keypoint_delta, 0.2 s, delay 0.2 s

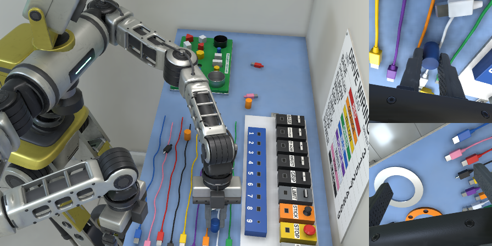R -120 818 522, 0 100 0, 36 0 93, 110. L 73 920 620, 0 97 -24, 100 0 0, 22. Base. Camera 1800, 0 69 72, 100 0 0

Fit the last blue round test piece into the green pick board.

L500459516479501501521501499 B500500500
